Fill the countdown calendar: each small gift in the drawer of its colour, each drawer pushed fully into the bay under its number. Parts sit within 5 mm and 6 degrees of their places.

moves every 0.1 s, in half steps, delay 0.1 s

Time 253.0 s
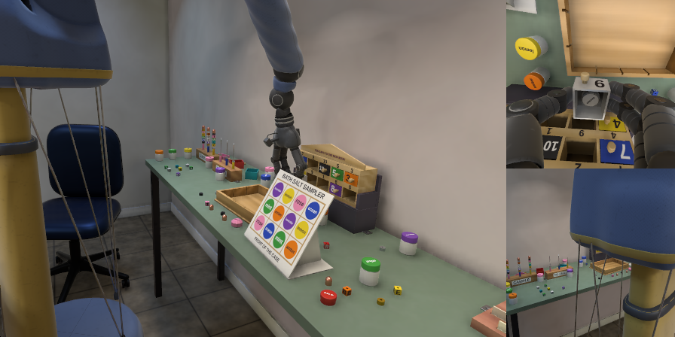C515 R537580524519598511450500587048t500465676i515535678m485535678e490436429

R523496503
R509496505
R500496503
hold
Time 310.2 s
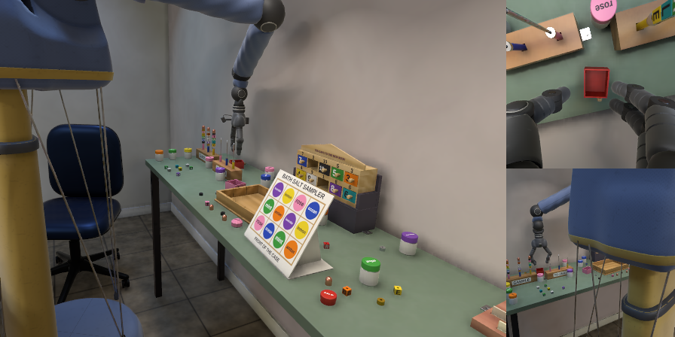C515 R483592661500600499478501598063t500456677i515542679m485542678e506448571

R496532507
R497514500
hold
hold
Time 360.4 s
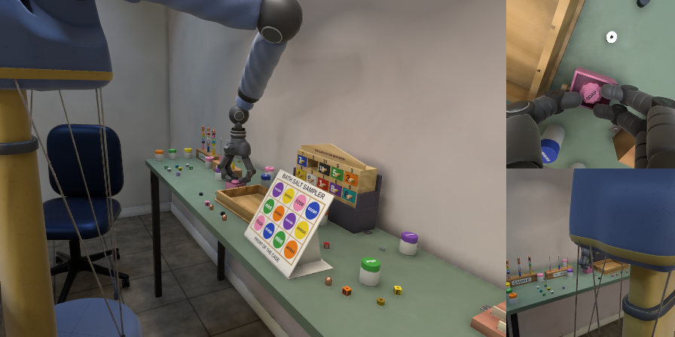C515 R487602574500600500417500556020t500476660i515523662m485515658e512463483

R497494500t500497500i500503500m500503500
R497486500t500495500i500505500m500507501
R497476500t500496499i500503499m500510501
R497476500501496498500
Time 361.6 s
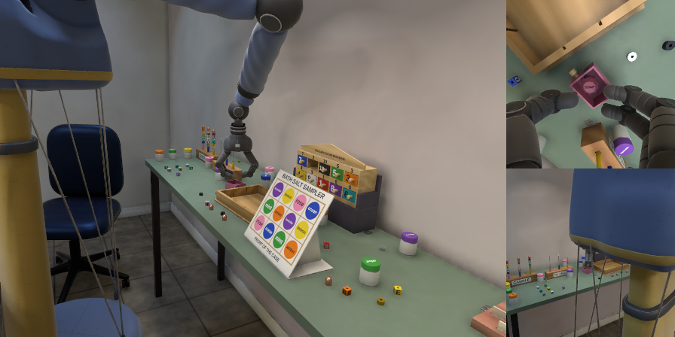C515 R487597572498599513401500483033t500472659i515527660m485527660e510457471

R502496491513428503500
R502496494512434505500e493486476
R501498496509442505500
R498498496507458504500
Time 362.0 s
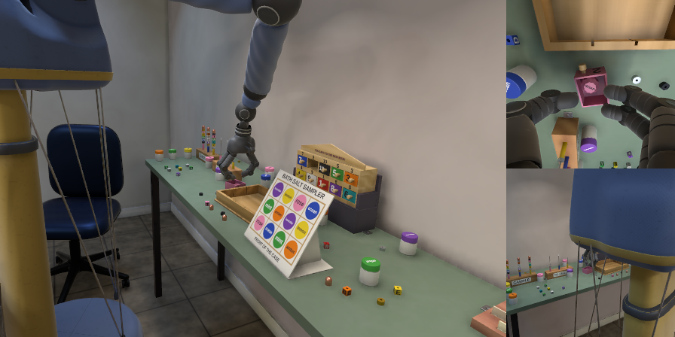C515 R488597571487598517420500441033t500472659i515527660m485527660e509454466

R498496496503476503500
R498496496502490501500
hold
hold
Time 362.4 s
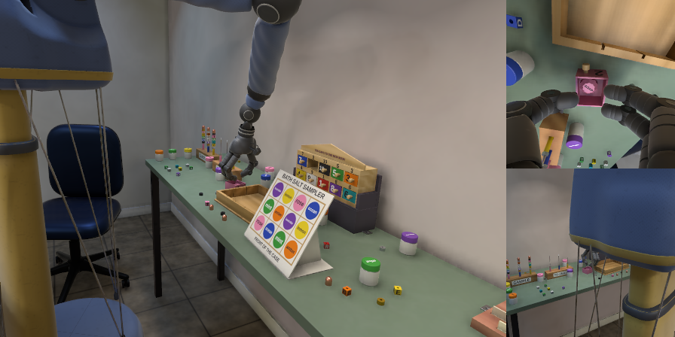C515 R488597571485597517424500435033t500472659i515527660m485527660e508454465

R497496500500500500500
Rt500496500i500504500m500504500
R497500500500498500500t500490504i500512507m500513508
R498504499t500488510i500510509m500511509
R498510499500498500500t500489510i500508507m500507507
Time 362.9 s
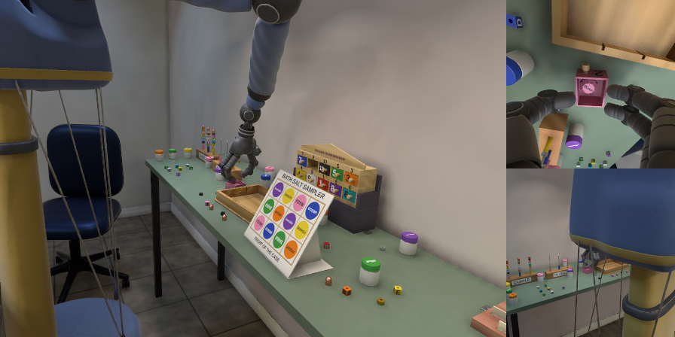C515 R488598570485597517425500434055t500461666i515538668m485538668e509454466

R497516500i500505505m500505505
R497524500t500495504
R497530500t500499501
R497528500
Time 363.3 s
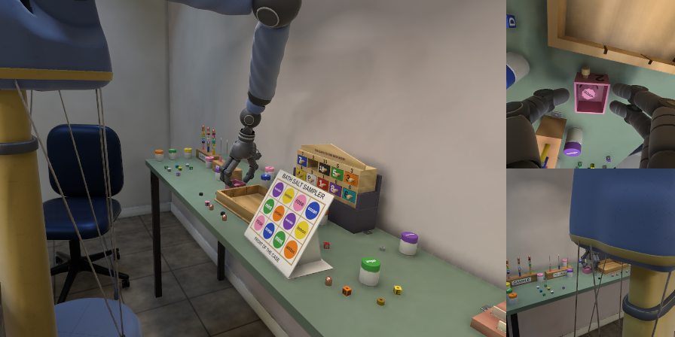C515 R488603571485597517425500434064t500455671i515542672m485542671e509456468

R498518499t500503498
R497508497t500501499
hold
Rt500499500
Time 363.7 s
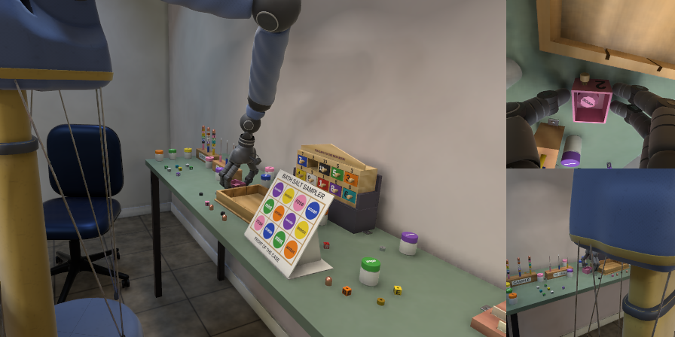C515 R488606570485597517425500434062t500457670i515542672m485542672e509458468

hold
Rt500501498i500496494m500496494
R499500502t500505492i500495492m500495492
R496504502i500496492m500496492
R496506502i500496494m500496494
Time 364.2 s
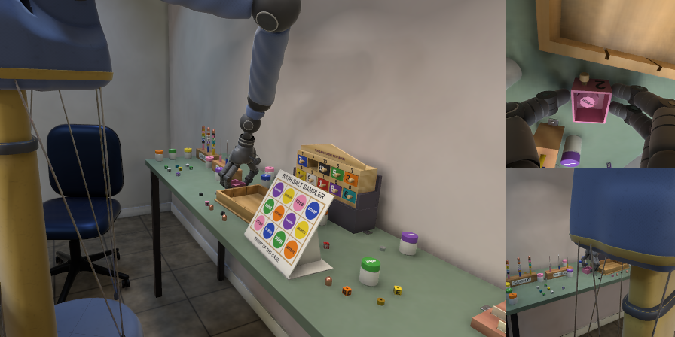C515 R488606571485597517425500434053t500461663i515537664m485537664e509458469

R496506502t500501497i500495496m500495496
Rt500499503i500500501m500499500
Rt500501505i500499501m500499501
Rt500506503i500496500m500496500
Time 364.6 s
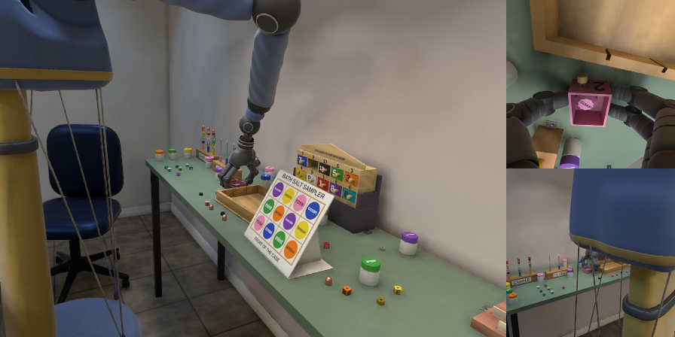C515 R488608571485597517425500434052t500461664i515535662m485535662e509459469

Rt500510500i500493498m500494499
hold
Rt500510494i500492495m500492496
R497496500i500492496
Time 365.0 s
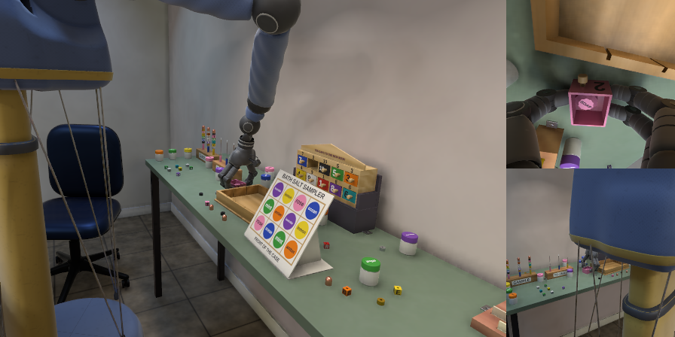C515 R488607571485597517425500434048t500463666i515534661m485534661e509459469

R497490500m500493497e502494501
R498480499i500494498m500494498e501488496
R504464493e498480483
R509450486500502500500e494474469
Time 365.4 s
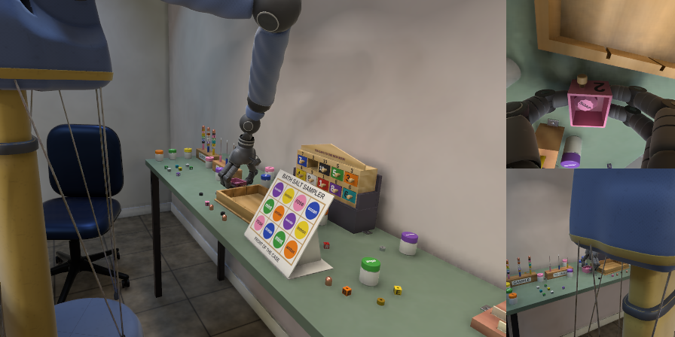C515 R488605571485597517425500434048t500463663i515533660m485533660e509456468

R518436478500514497500e488466451
R524428471501526496500e480464437
R532428461501544493500e471466425
R537430458501560493500e467466421
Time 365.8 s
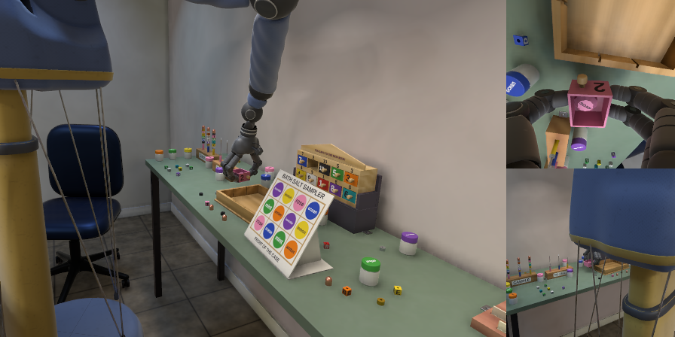C515 R493592565490598519417502445048t500463663i515533660m485533660e505449455

R540438455501570496500e466468425
R544444453501572498500e465472432
R549452450502574501500e465474438
R553460445502574501500
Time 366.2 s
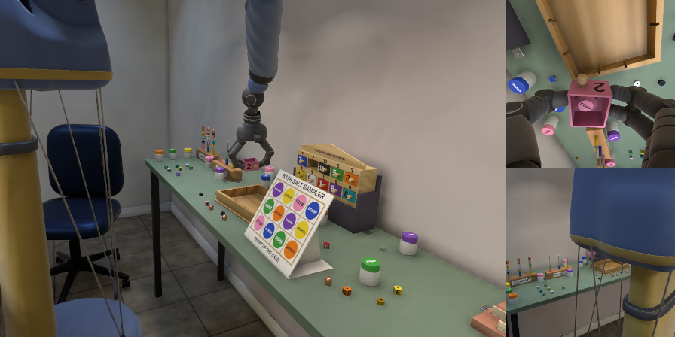C515 R504578554505597522400505500048t500463663i515533660m485533660e497442440

R554472441501574498500
R556480438500574497500
R558486439501572498500t500510496m500495499
R558488442501572498500
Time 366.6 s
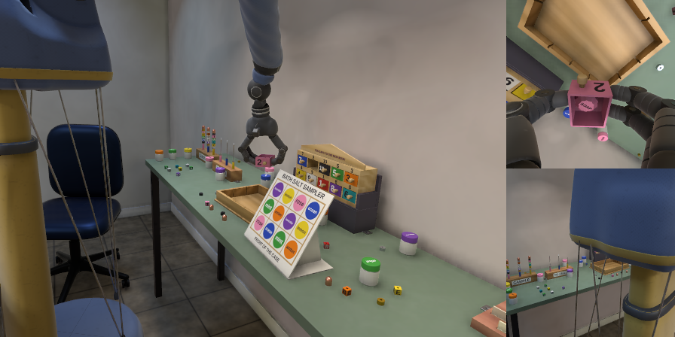C515 R517574541516597517415505552048t500463663i515533660m485533660e491439431

R555490442498568499500
R553490445498562499500
R553492451501548498500
R553492458507532498500
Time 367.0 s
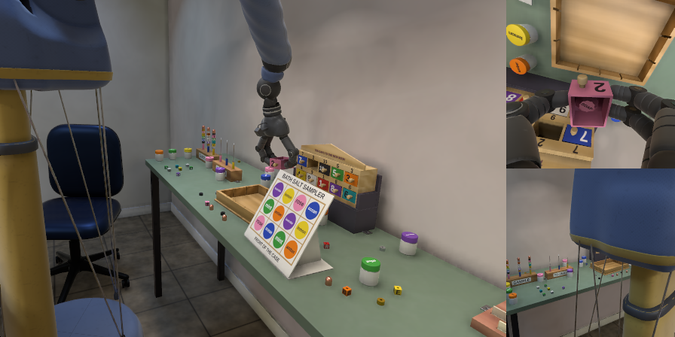C515 R530572529522597509446504584048t500463663i515533660m485534661e489438427

R550494471507516498500
R543494486506506499500
R533496498
R522496505501500498500
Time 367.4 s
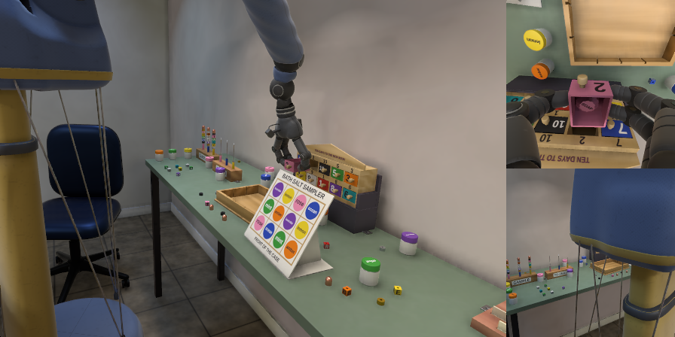C515 R540572525523597512453501588048t500463663i515533660m485534661e487437425

hold
hold
hold
R497496500t500510496i500494499
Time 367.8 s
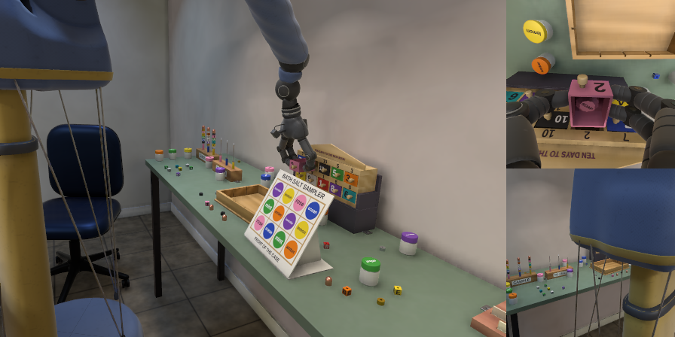C515 R541572525524596512453501588048t500463663i515533660m485534661e487437425

hold
R499496502499500504500
R497494500498500509500
R499492502494500508500
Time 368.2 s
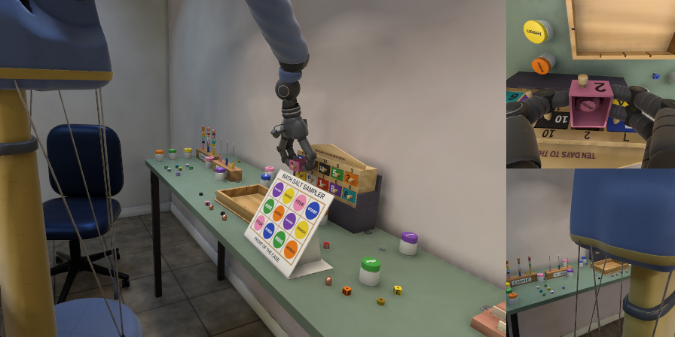C515 R541572525521597512452500588048t500463662i515534661m485534661e488437426

R497492500491500505500
hold
hold
hold
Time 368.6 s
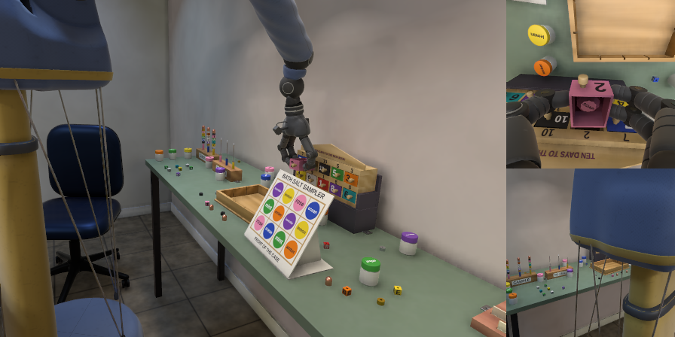C515 R541571525518598507452502588048t500463662i515534661m485534661e490438429

hold
hold
hold
hold
hold
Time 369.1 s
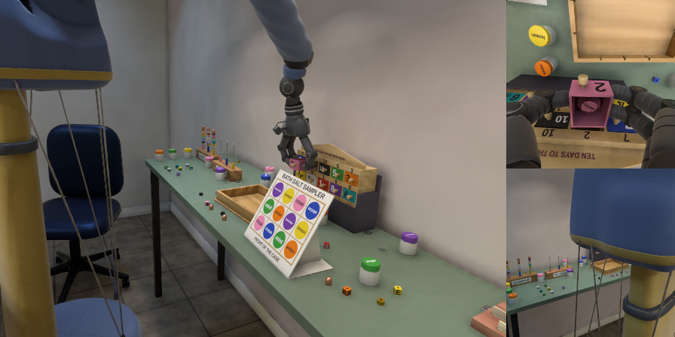C515 R541571525518598507452502588048t500463662i515534661m485534661e490438429

hold
hold
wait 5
R496498502504500498500
R496500502508500496500
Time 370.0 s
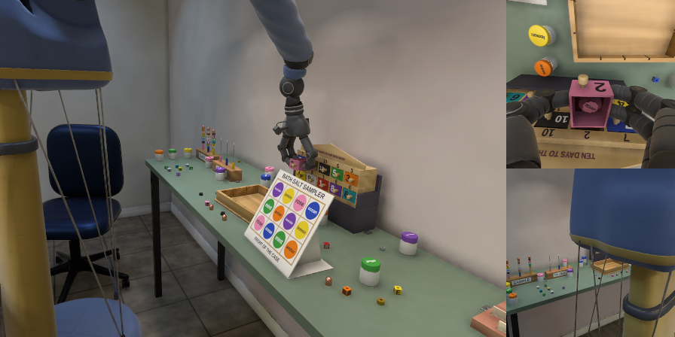C515 R541572526519598509452501588048t500463662i515534661m485534661e490438428

R496500499511500496500
R497498497511500496500
hold
hold
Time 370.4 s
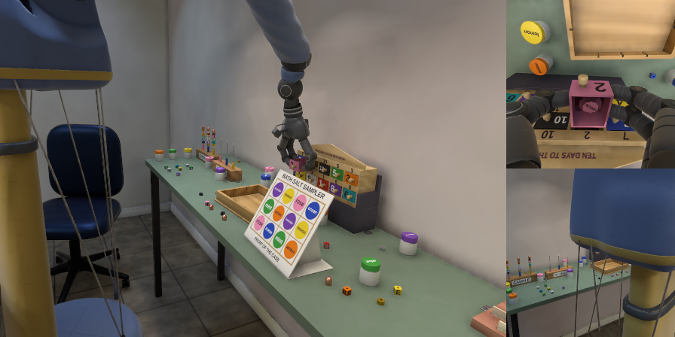C515 R541572526521597515452497588048t500463662i515534661m485534661e487437425

R497498500501500498500
hold
hold
R497494500
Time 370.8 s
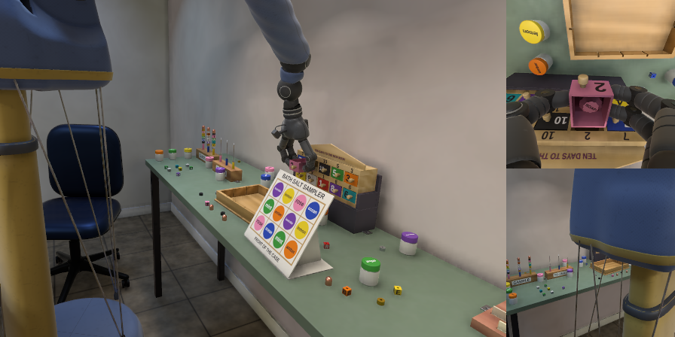C515 R541572525521597515452497588048t500463662i515534661m485534661e486436424

hold
hold
R494494501
hold
R497496500m500495500
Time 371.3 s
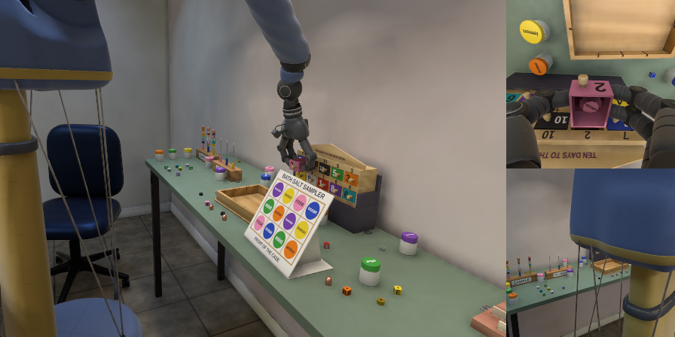C515 R541572525521597515452497588048t500463662i515534661m485534661e486436424

hold
hold
hold
R500498500
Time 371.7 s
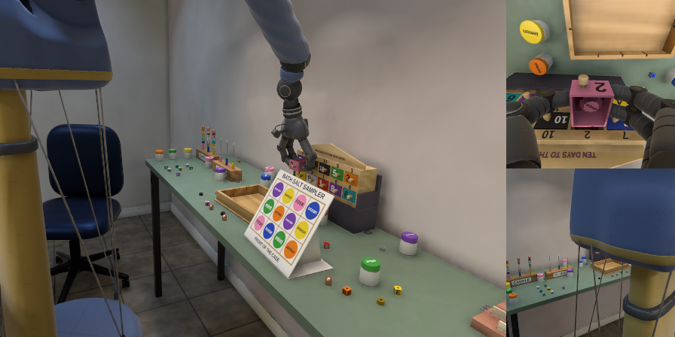C515 R541572525521597515452497588048t500464662i515534661m485535662e486436424

R504498501502498501500
R504498501503498503500
R503500503
R502500501502498501500
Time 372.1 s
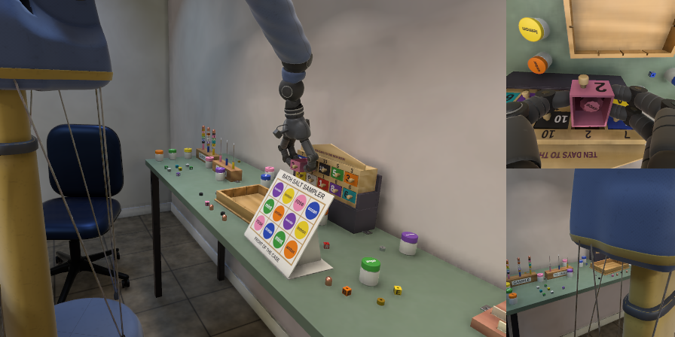C515 R542572526520597516452495587048t500464662i515534661m485535662e486437424

R503498503
R506496502
R506496505500500500500
R506496505
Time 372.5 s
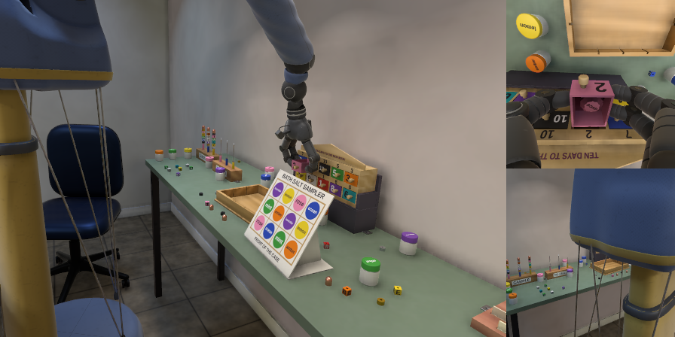C515 R544573526519597517451495587048t500464662i515534661m485535662e487437425

R506496505
R505496507
R505496507
R506496505
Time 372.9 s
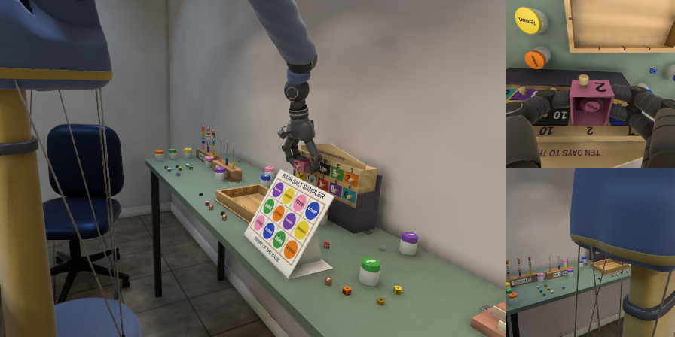C515 R546573527519597517451494587048t500464662i515534661m485535662e488437426

R505496504
hold
hold
R500498503
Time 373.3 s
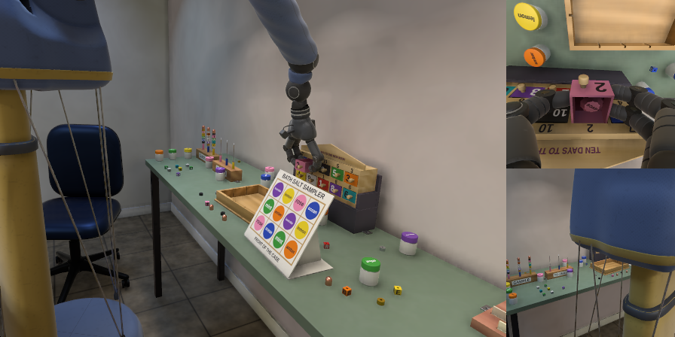C515 R546572528519597517451494587048t500464662i515534661m485535662e488437427

hold
R497496500
hold
hold
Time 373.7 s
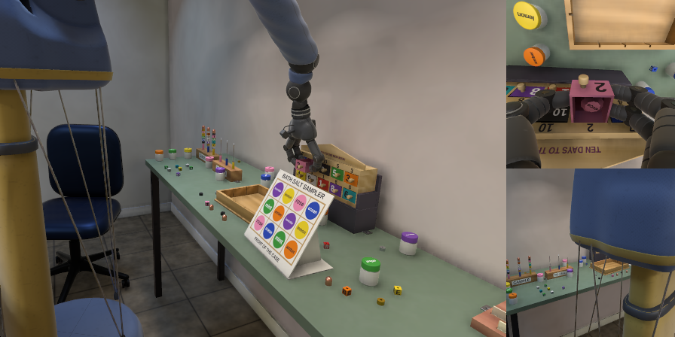C515 R547572528519597517451494587048t500464662i515534661m485535662e488437427

hold
R497496500500500500500i500494499
Rt500504498i500497499m500497499
Rt500500501i500500501m500500501
Rt500498503i500501503m500502503
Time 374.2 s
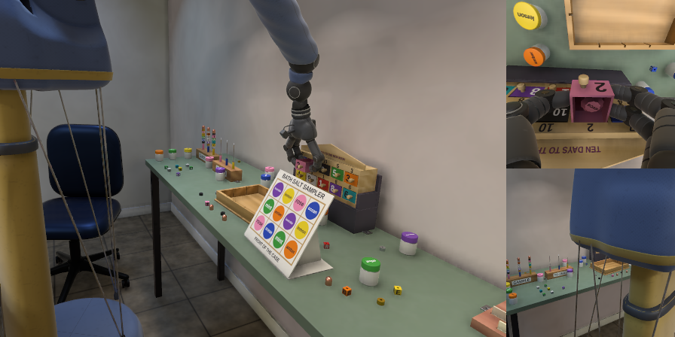C515 R547572528519597518451494587050t500462663i515535662m485535662e488437427

Rt500497505i500502505m500502505
R497498500t500498504i500502505m500502505
Ri500502504m500504505
Ri500501502m500505505
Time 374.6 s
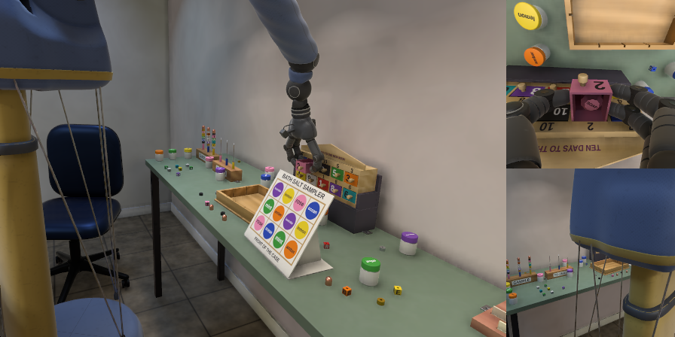C515 R546572528519597518451493587054t500460668i515538668m485535666e488437426

Rm500506504
Rm500507504
Rt500499501m500507503
R492498501m500508503
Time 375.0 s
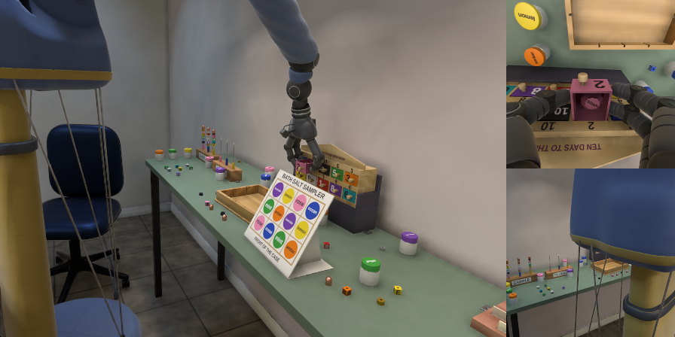C515 R546572527519596519451493587055t500460668i515539668m485536668e488437426

R481492498
R460490485496500499500m500508502
R439490471494500498500
R434494464m500500499
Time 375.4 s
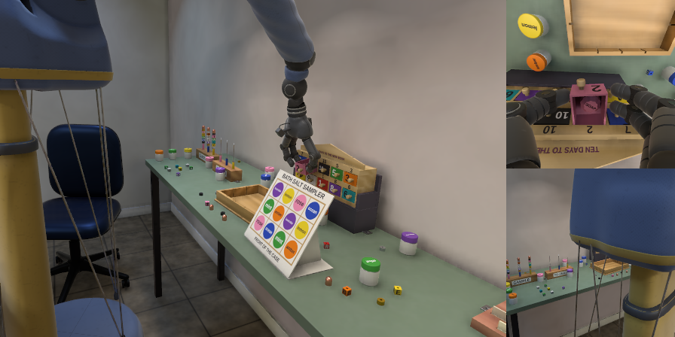C515 R540571524519597516451495587060t500459669i515539668m485544671e484436422

R443498466497500497500m500496498
R469504462497500497500t500500499i500501500m500496498
R496506455497500497500
R517506451497500497500t500500499
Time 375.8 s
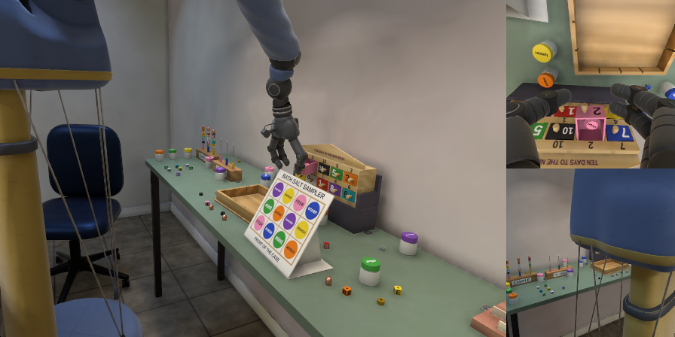C515 R533571516522597514451498587058t500459668i515539668m485540669e479433416

R525504453497500497500i500501500
R530502470t500499499
R528498494
R527496512
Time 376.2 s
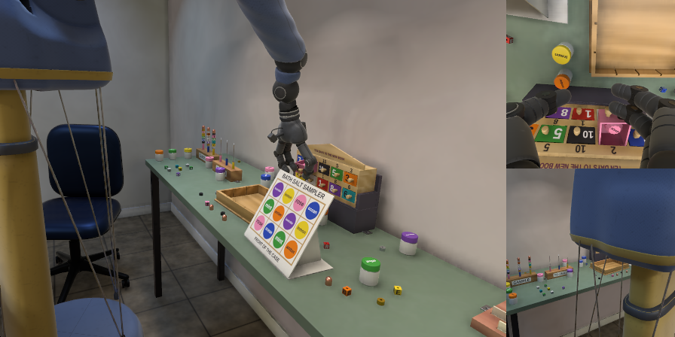C515 R539573509522597513451500587059t500459667i515540668m485540669e478432415

R526496516
R529496518
R529498518m500501500
R530500520
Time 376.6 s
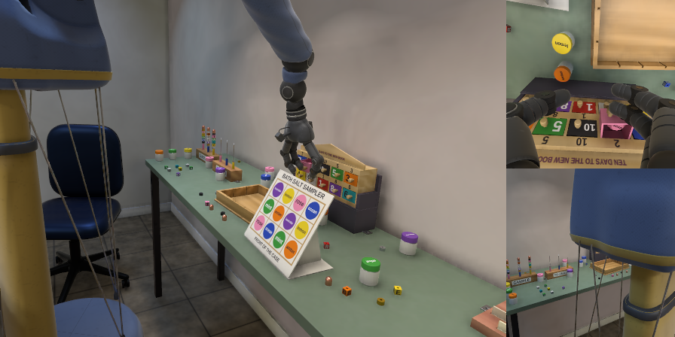C515 R545572513522597514450499587059t500458667i515540668m485540668e481434418

R532498518m500500501
R527496517
R523496516
R512496510
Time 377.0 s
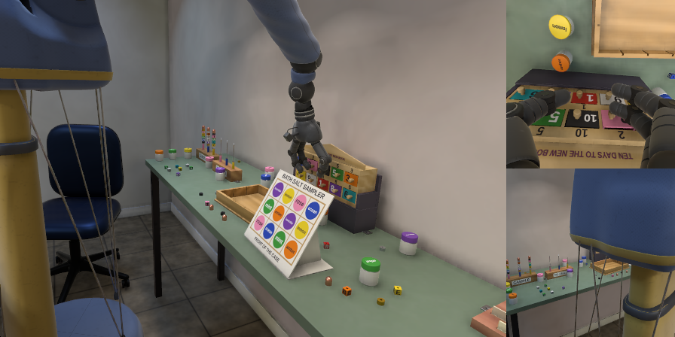C515 R551573516522597513450500587059t500458667i515540668m485541668e484436422

hold
hold
hold
R494496498t500496507i500506509m500505510
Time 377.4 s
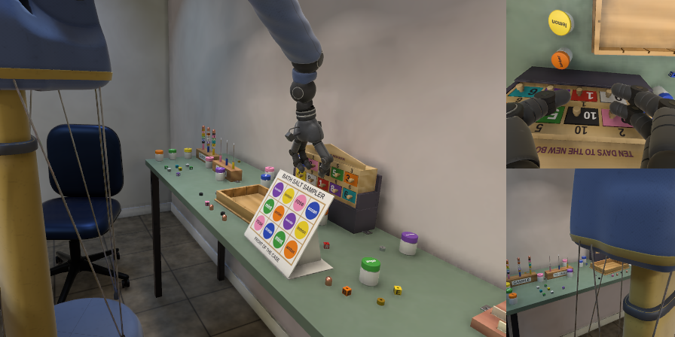C515 R551572516522597513450500586060t500458667i515540669m485541669e485436422

R482494490t500495509i500504508m500503510
R460488480t500496507i500504506m500503508
R440478469i500503503m500503504
R430460463t500499502m500502501
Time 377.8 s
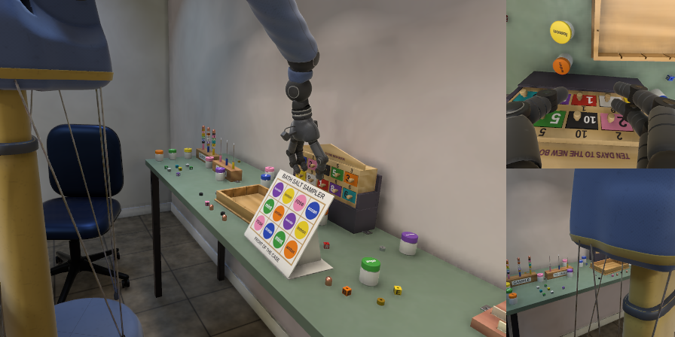C515 R544570512523597513451500587071t500453676i515546677m485546679e480433417

R425446459t500498501i500501501m500501499
R420436455e433472437
R419432457e423474437
R427436463e432478447
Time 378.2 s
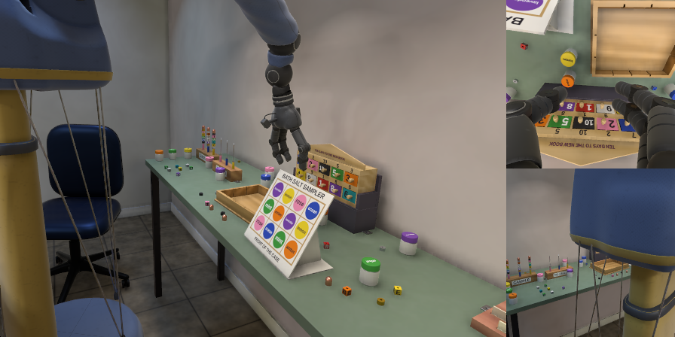C515 R526556502523596513451500587074t500451677i515548678m485547678e466427404

R440448469
R458464479
R475478487
R487490494
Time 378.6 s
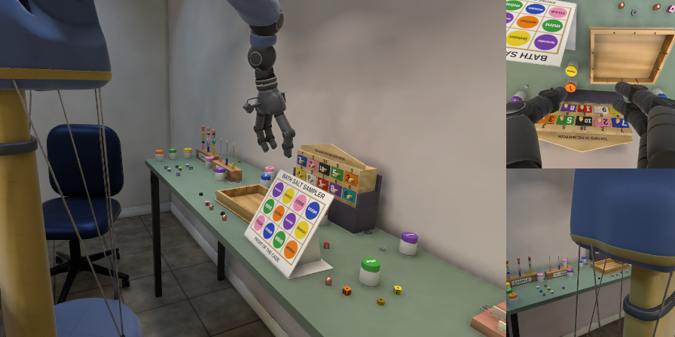C515 R519550498523596513451500587074t500451677i515548678m485547678e456423398

hold
hold
R497496500
hold
